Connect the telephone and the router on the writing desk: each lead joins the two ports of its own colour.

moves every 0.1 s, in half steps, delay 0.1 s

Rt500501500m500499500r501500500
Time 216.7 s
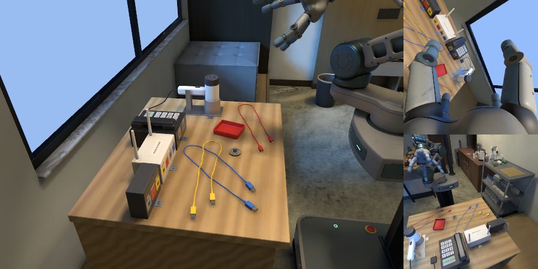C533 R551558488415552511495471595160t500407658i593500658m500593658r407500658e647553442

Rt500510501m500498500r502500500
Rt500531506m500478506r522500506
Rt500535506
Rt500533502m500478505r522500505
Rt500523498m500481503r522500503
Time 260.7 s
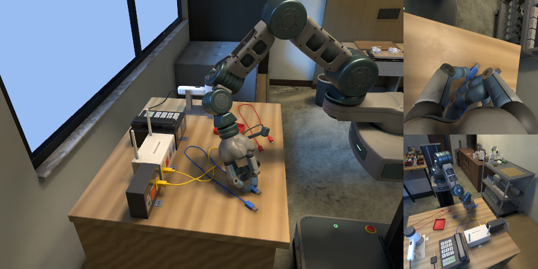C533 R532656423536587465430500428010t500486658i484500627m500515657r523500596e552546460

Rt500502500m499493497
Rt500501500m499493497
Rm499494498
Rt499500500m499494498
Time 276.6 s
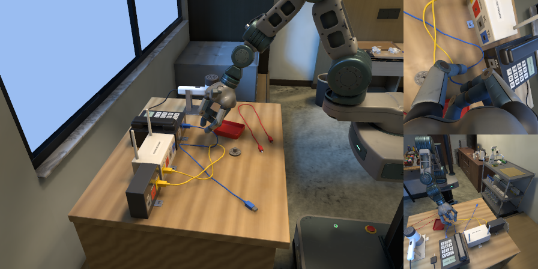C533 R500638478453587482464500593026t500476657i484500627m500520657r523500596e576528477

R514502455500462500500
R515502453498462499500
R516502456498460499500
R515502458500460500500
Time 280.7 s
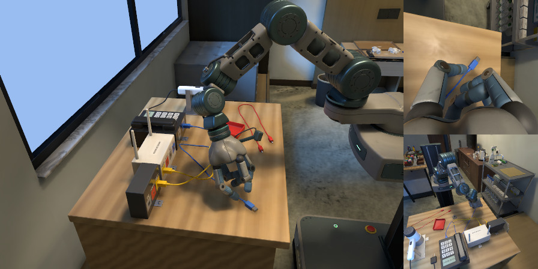C533 R524651411533586462424500436026t500476657i484500627m500520657r523500596e551548454

R522504478501500503500
R521514480
R511524488
R504526498
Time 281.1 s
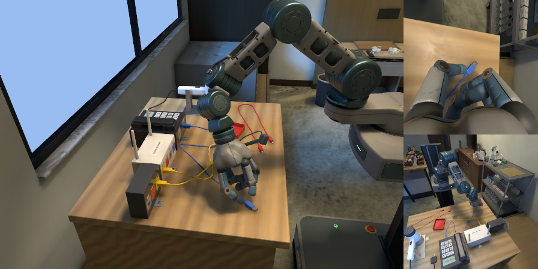C533 R527652407531587462424499436026t500476657i484500627m500520657r523500596e552547451

R501520498
R500510500
R500504500
Rt500500501
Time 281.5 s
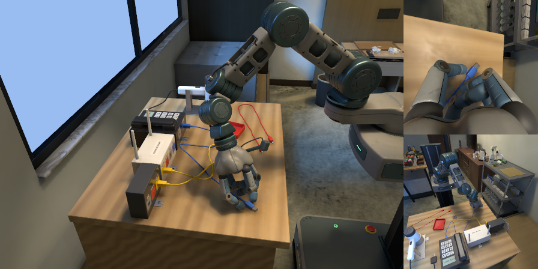C533 R528656407532587462424500436025t500476657i484500627m500520657r523500596e551549450

hold
Rt500509501m500492500
Rt500517498m500487496
Rt500515500
Rt500517497
Rt500521493
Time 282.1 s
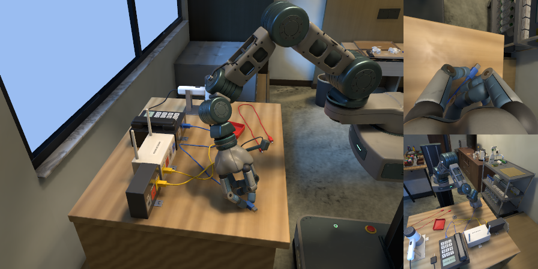C533 R528656407532587462424500435010t500486659i484500627m500515657r523500596e551548451

Rm500490496
Rt500515492m500486493
Rt500512493m500482492
hold
Rt500512494
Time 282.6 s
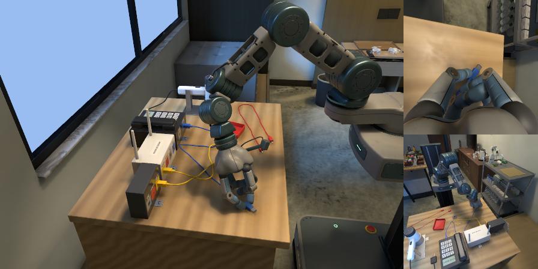C533 R528656407532587462424500435009t500491659i484500627m500519659r523500596e551548451

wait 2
R495490504500506500500
R492474509500512500500
R489458519500520500500t500513494
R487452527500528500500t500515493
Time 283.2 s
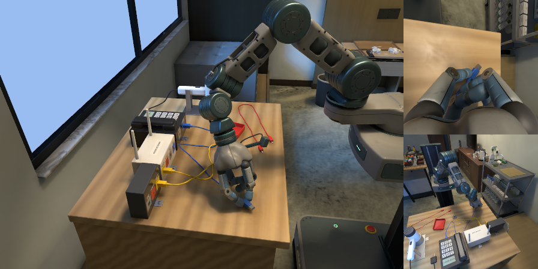C533 R527652408529587460420500440010t500491659i484500627m500520659r523500596e552546452

R485460530500534500500t500516493
R484472532500536500500t500516493m500481491
R484480532500538500500t500517492
R483486529500538500500m500479490
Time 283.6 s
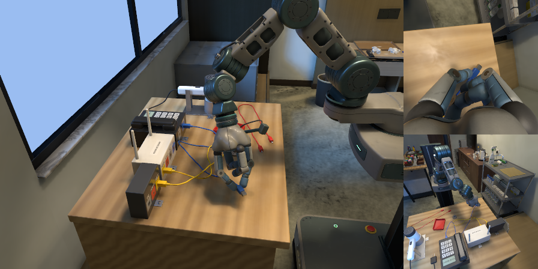C533 R524645414520587455409500459009t500493660i484500627m500521660r523500596e558539458

R484492528500536500500
R484496528500536500500
R484496528500538500500
R486498529500538500500
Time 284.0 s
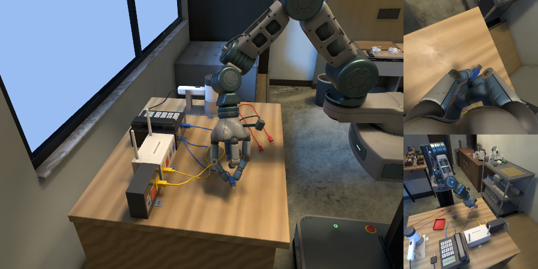C533 R520643420507587451401500485009t500494660i484500627m500522660r523500596e562536462

R487500527500538500500
R485500526500538500500
R484500528500536500500
R484500528500536500500
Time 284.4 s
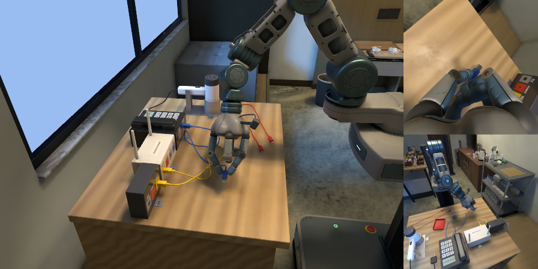C533 R516643426493587451401500514009t500494660i484500627m500522660r523500596e566533465

R486500529502538501500
R484500528502538501500
R484500528500538500500
R483500529500538500500
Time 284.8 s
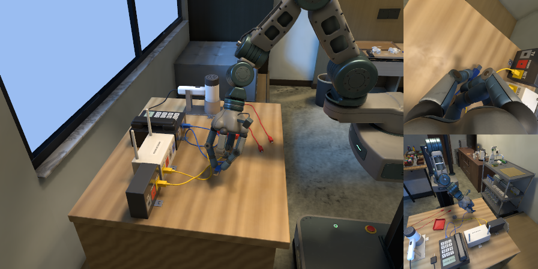C533 R512643433478587456410500544009t500494660i484500627m500522660r523500596e569531466

R483500529502538501500
R484498528502536501500
R483500529500536500500
R482500531500538500500
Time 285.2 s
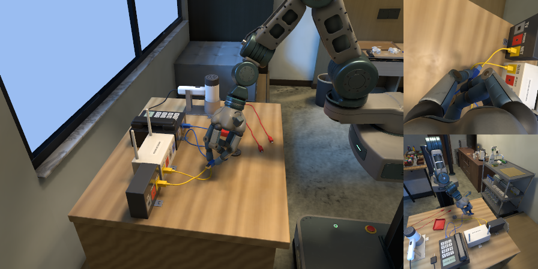C533 R508642439467587464425499567009t500494660i484500627m500522660r523500596e572529465

R480500530500538500500
R481500528502538501500
R482500531502538501500
R481500528500538500500
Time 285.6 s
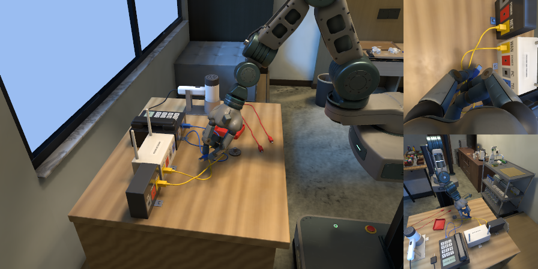C533 R504643446458587475447499585009t500494660i484500627m500522660r523500596e573528463

R480500530500538500500
R478502529502538501500
R477502528502538501500
R476504525500538500500
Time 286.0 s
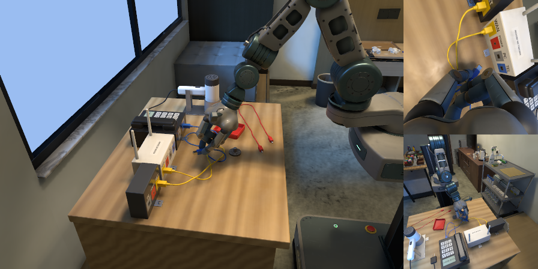C533 R499643452453587487473499596009t500494660i484500627m500522660r523500596e573528459

R473506523500536500500
R468510523502536501500
R467512518502534501500
R467512513502532501500
